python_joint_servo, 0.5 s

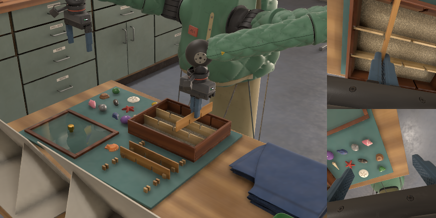R joints 109 36 -90 102 -73 98 -112, 735 -84 248, 0 0 -100, 0 -100 0, 110. L joints -35 115 35 121 104 -75 -129, 636 415 113, 5 1 -100, 12 -99 0, 3. Torso joints 468. Base. Camera 1597 1264 822, -61 -63 -48, -72 69 0
right.servo_j([1.898, 0.627, -1.566, 1.788, -1.273, 1.702, -1.959])
right.gripper.move(0.110)
left.servo_j([-0.603, 2.013, 0.603, 2.107, 1.818, -1.316, -2.253])
left.gripper.move(0.003)
torso.move(0.468)
base.move(0.000, 0.000, 0.000)

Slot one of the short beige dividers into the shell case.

left.servo_j([-0.629, 2.013, 0.588, 2.114, 1.790, -1.282, -2.243])
left.gripper.move(0.000)
